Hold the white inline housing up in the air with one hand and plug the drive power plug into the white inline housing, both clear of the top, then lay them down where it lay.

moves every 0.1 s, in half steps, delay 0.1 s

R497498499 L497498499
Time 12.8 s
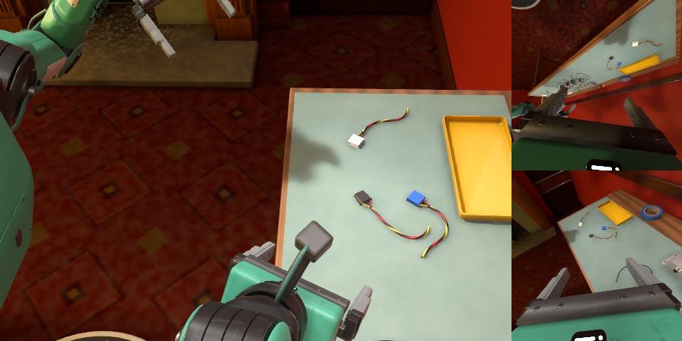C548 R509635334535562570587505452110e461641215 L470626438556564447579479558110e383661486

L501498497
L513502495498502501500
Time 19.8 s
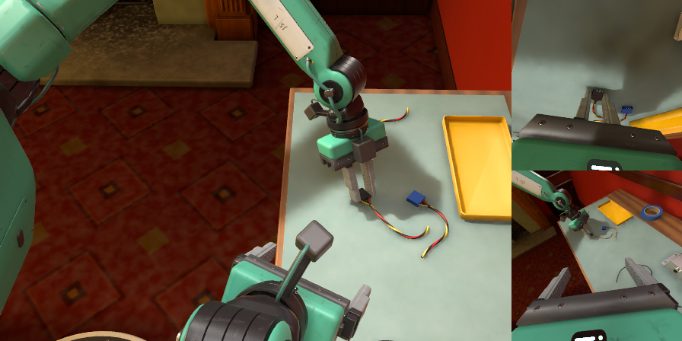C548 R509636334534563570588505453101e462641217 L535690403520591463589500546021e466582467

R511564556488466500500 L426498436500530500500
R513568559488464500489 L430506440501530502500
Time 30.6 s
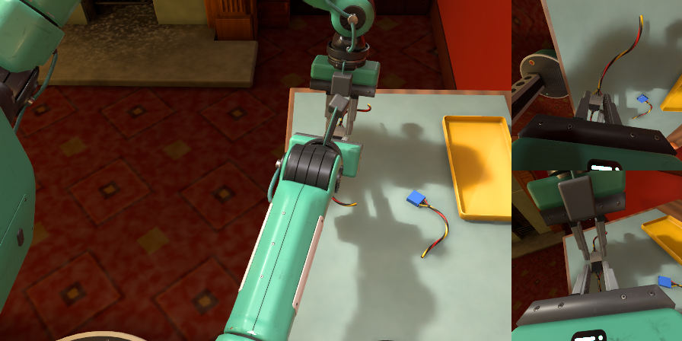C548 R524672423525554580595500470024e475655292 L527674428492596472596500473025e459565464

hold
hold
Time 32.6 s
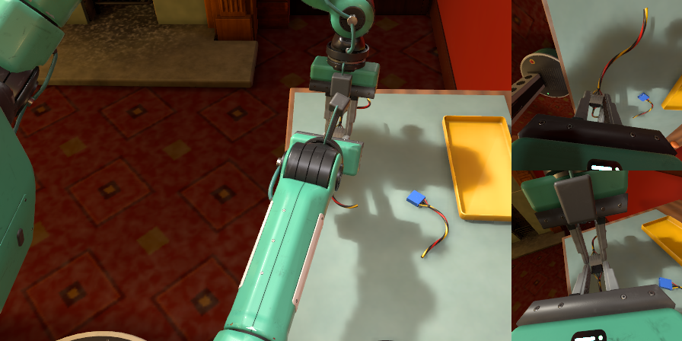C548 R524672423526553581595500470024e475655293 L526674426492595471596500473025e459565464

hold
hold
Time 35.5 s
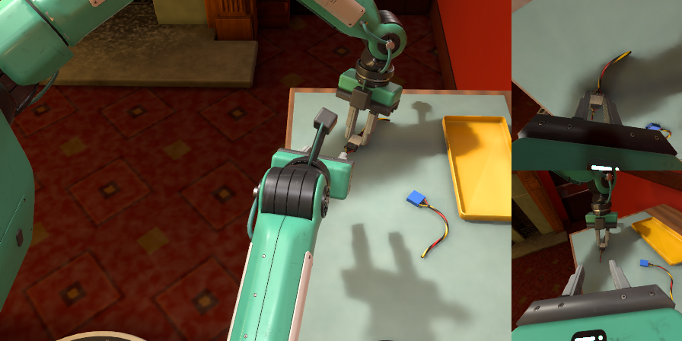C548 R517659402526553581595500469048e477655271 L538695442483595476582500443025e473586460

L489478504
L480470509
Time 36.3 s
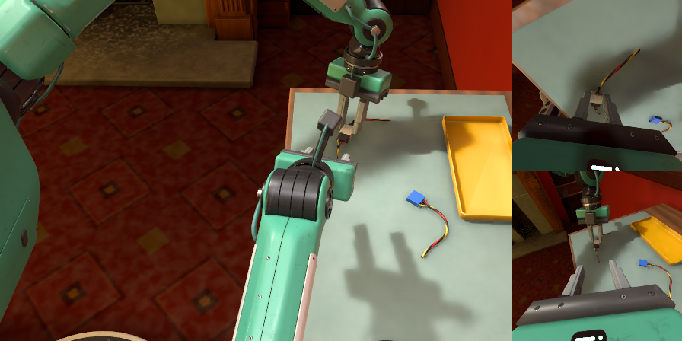C548 R519660402526553581595500469048e477655271 L534690445487596475582496443025e465580467

hold
hold
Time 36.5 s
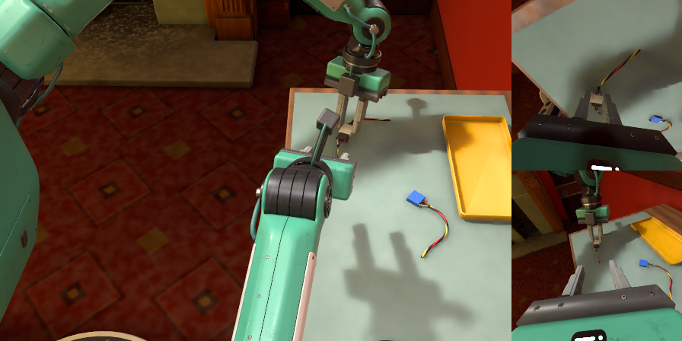C548 R518660402526553581595500470048e477655271 L532690446485596475582498443013e465580467

L485488506
R502500495 L502498495
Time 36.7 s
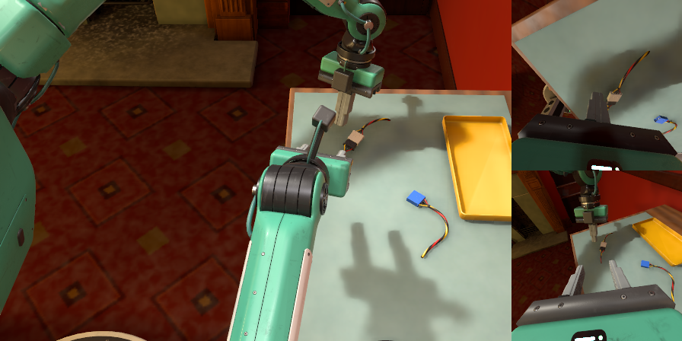C548 R516659403526553581595499470048e477655271 L529688448485596475582499443000e464579468

R507502492 L507502492
R505500493 L505500493501500502500
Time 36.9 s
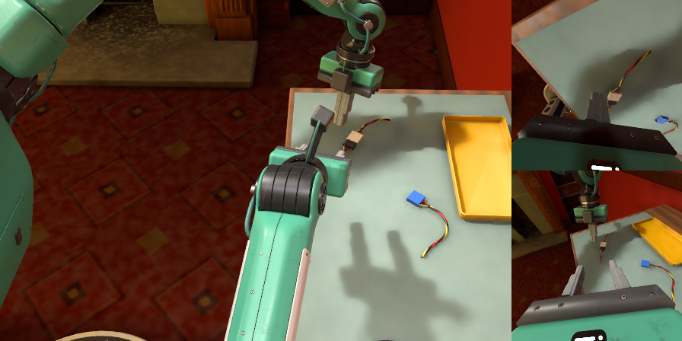C548 R517660402526553581595500469048e477655271 L531689447484596476582500443000e465580467

hold
L496496500
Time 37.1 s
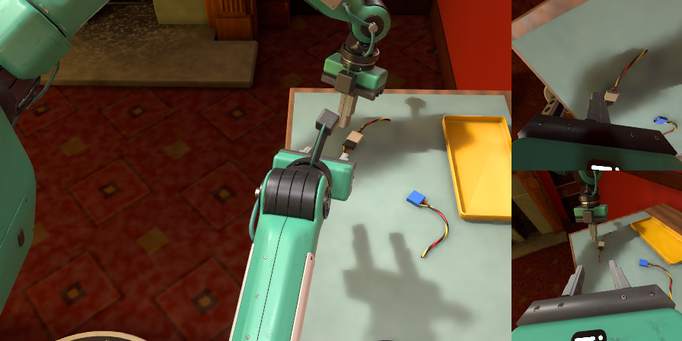C548 R518660402526553581595500469048e477655270 L531689446483596476582500443000e466580466

L494496501
hold
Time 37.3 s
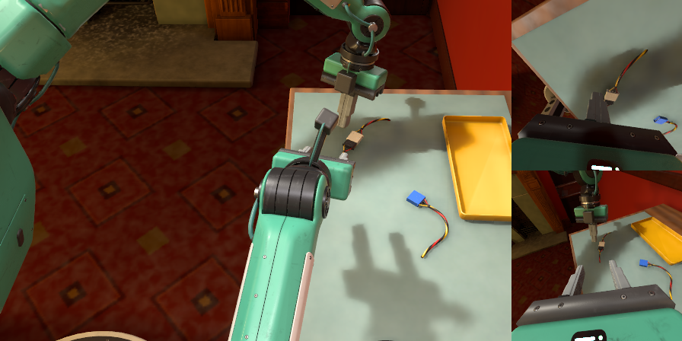C548 R517659402526553581595500469048e477655271 L531689447483596476582500443000e466580466

hold
L505496481
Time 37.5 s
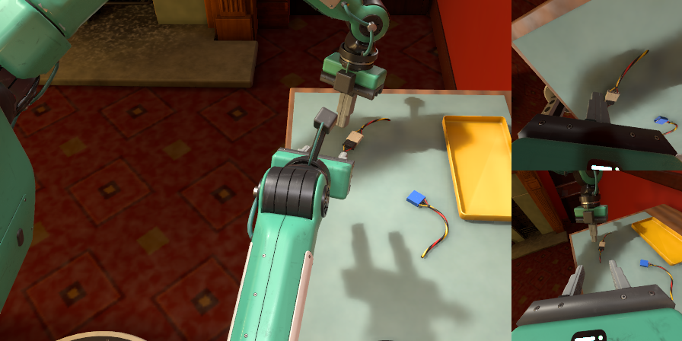C548 R518660402526553581595500469048e477655271 L531689447483596476582500443000e465580466

L513496465
L516500459
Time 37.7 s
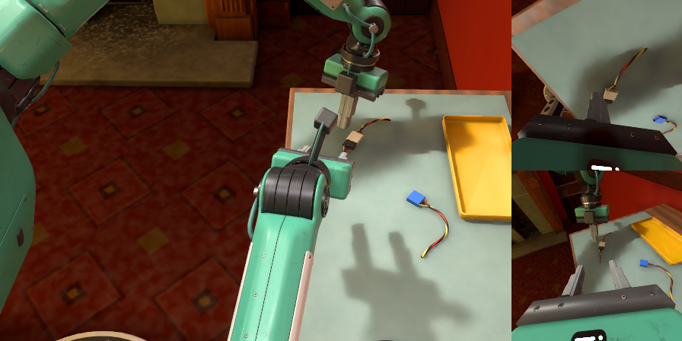C548 R518659402526553581595500469048e477655271 L532689443483596476582500443000e467579465

L514504463
L510510476
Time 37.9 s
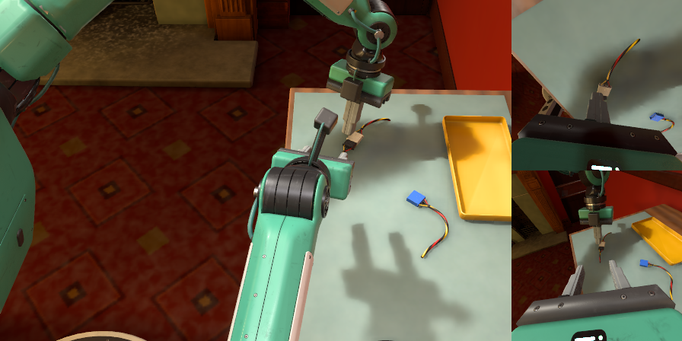C548 R518660402526553581595500469048e477655271 L534689440483596476582500443000e469580462

L503514489
L498518497
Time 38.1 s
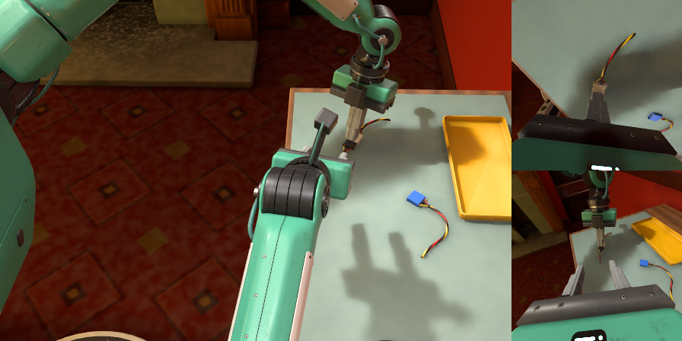C548 R518660402526553581595500469048e477655271 L535691438483596476582500443000e471581461

L497514499
L497508499
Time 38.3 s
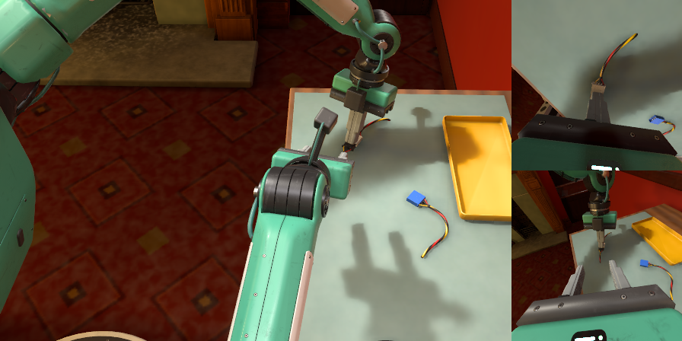C548 R518659402526553581595500469048e477655271 L535693438483596476582500443000e471582461

hold
hold
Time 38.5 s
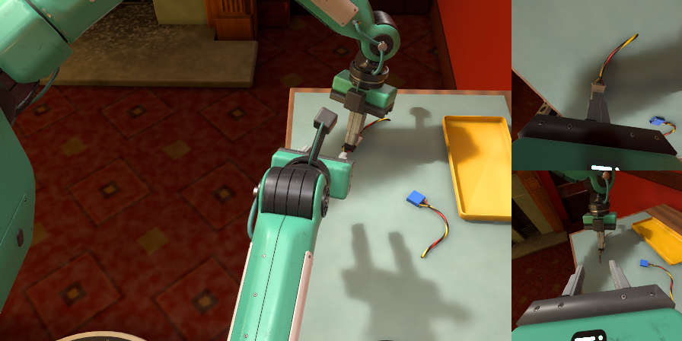C548 R517659402526553581595500469048e477655271 L535693438483596476582500443000e471582461

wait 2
L497490499
L497480499500500500521
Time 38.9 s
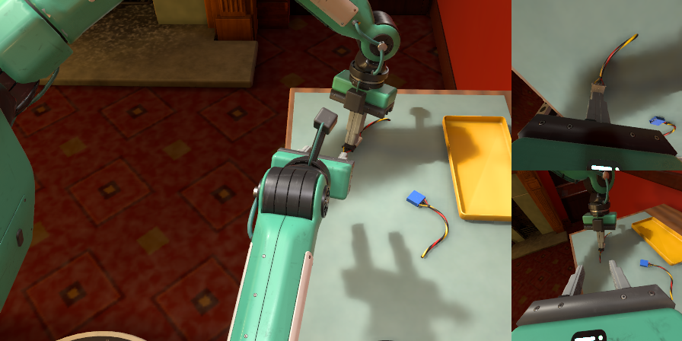C548 R517659402526553581595500469048e477655271 L535693438483596476582500443000e471582461

L498472501
L499468503500500500540
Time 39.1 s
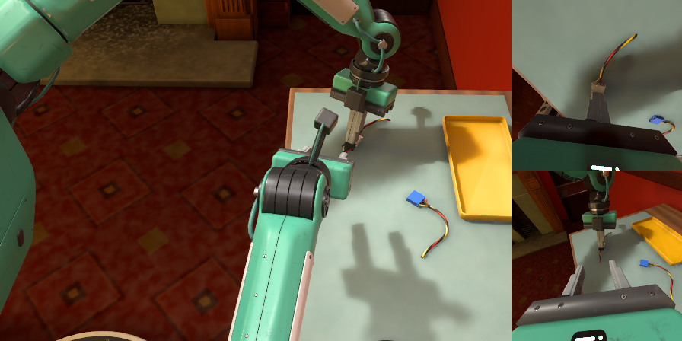C548 R518660402526553581595500469048e477655271 L535691439483596476582500443010e470581462

L503468505500500500528
L504470507
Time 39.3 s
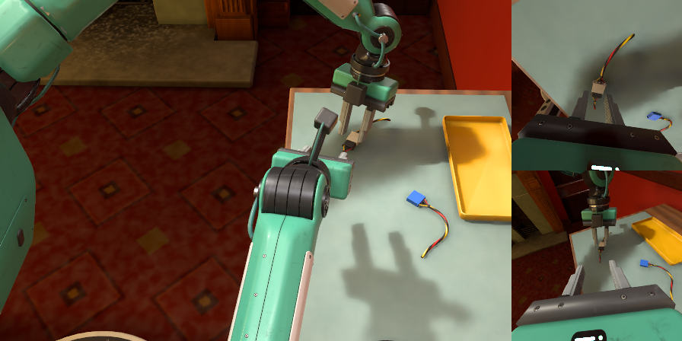C548 R517659402526553581595500469048e477655271 L535688439483596476582500443048e469579462

L502480503
hold
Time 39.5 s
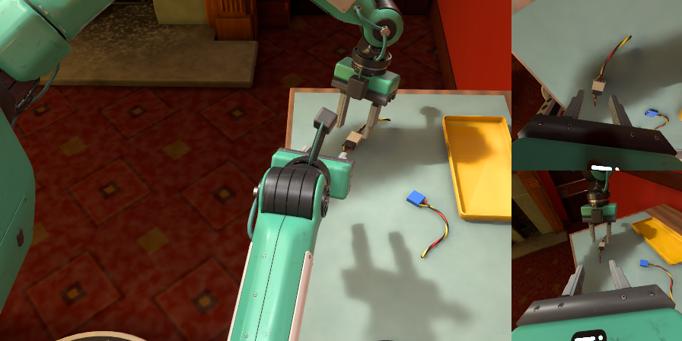C548 R518659402526553581595500469048e477655271 L536685440483596476582500443048e469578462

hold
hold
hold
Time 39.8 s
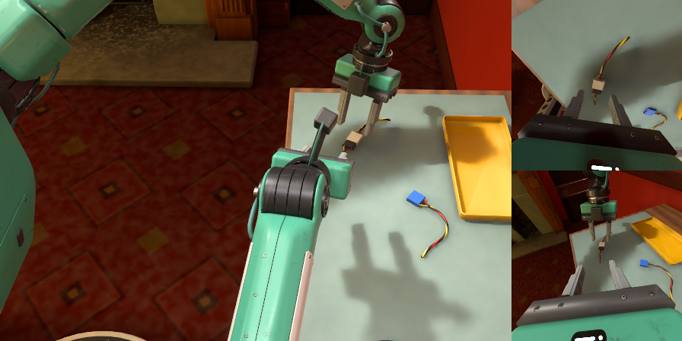C548 R518659402526553581595500469048e477655271 L536685440483596476582500443048e469578462

hold
hold
hold
L498496497
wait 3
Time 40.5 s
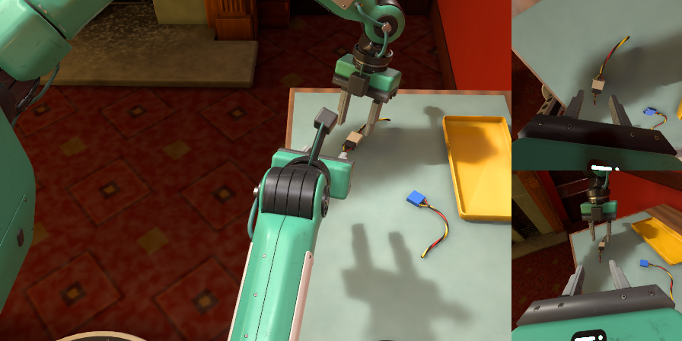C548 R518659402526553581595500469048e477655271 L536685440483596476582500443048e469578462

L487480510500500500508
L475458521500500500521
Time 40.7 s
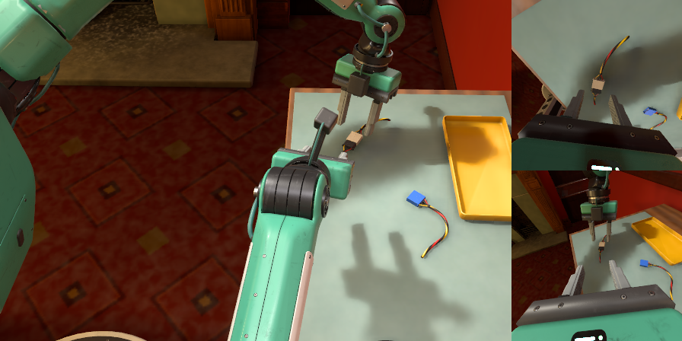C548 R518660402526553581595500469048e477655271 L535684440483596476582500443050e468578463

L463438532
L456428536500500500508
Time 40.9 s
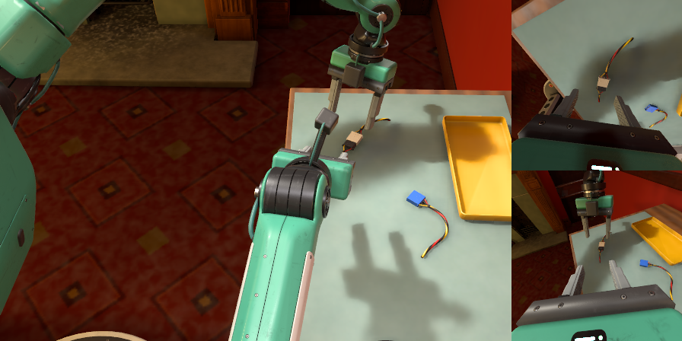C548 R518660402526553581595500469048e477655271 L532678444483596476582500443069e463574466

L458434532
L468448525e465474515
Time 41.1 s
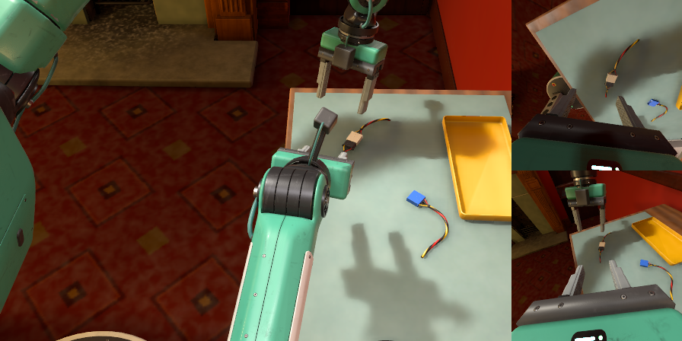C548 R517659402526553581595500469048e477655271 L527671448484596476582500443077e456570470

L482470512
hold
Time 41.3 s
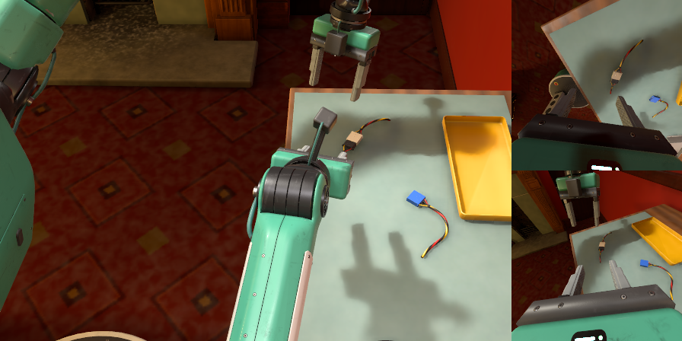C548 R517659402526553581595500469048e477655271 L525667449484596476582500443077e454568471

hold
hold
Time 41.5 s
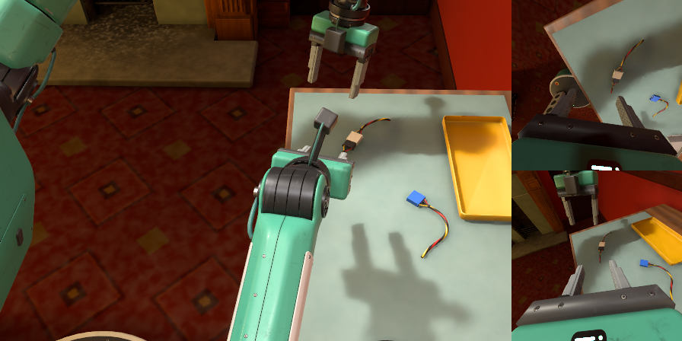C548 R518660402526553581595500469048e477655271 L526668449483596476582500443077e454568471

hold
hold
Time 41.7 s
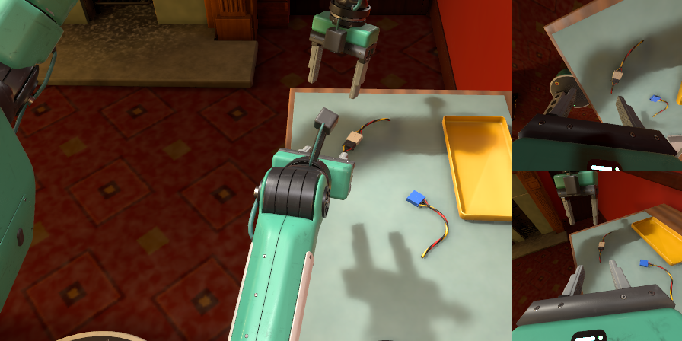C548 R518660402526553581595500469048e477655271 L525668449483596476582500443077e454568471

hold
hold
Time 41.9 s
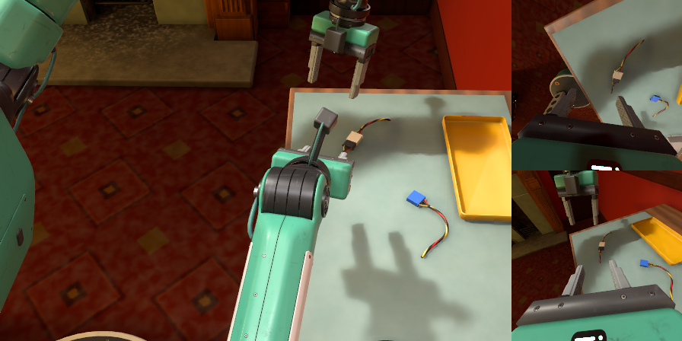C548 R518659402526553581595500469048e477655271 L525668449483596476582500443077e454568471

hold
hold
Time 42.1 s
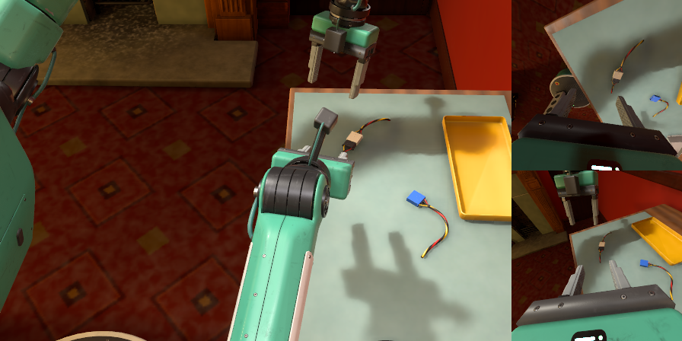C548 R518659402526553581595500469048e477655271 L525668449483596476582500443077e454568471

L497496499
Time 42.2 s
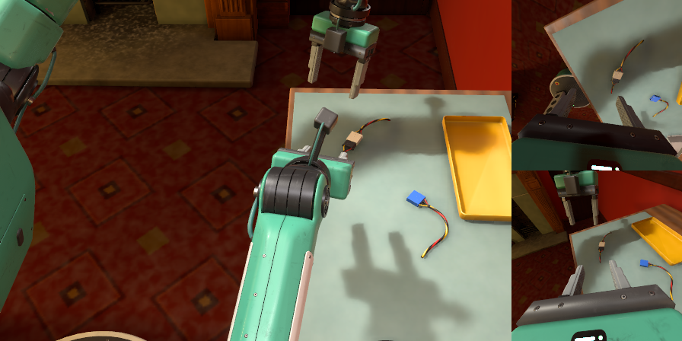C548 R518659402526553581595500469048e477655271 L525668449483596476582500443077e454568471

done
